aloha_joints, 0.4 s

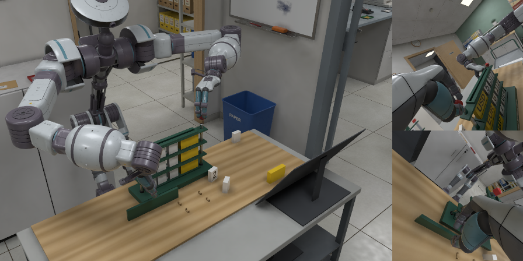R joints 111 37 -89 75 123 -100 -136, 740 -164 116, 8 27 -96, -99 16 -4, 18, tips 22 38 154, 29 77 154, 5 77 155. L joints 119 77 -91 131 78 -24 13, 623 157 276, 34 -37 -86, -56 66 -51, 10, tips 21 -41 153, 31 -71 154, 5 -72 155. Torso joints 454. Base. Camera 1683 -665 988, -69 52 -51, 60 80 0
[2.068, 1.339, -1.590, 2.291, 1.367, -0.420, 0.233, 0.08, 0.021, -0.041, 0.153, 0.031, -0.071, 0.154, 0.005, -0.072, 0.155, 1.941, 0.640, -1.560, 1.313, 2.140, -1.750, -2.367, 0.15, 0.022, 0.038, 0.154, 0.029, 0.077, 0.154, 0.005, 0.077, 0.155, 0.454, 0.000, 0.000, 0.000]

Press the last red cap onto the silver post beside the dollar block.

[2.067, 1.338, -1.591, 2.290, 1.371, -0.417, 0.230, 0.00, 0.023, -0.052, 0.150, 0.030, -0.066, 0.153, 0.006, -0.068, 0.153, 1.928, 0.587, -1.593, 1.279, 2.108, -1.836, -2.471, 0.15, 0.022, 0.039, 0.154, 0.029, 0.077, 0.154, 0.005, 0.077, 0.155, 0.453, 0.000, 0.000, 0.000]
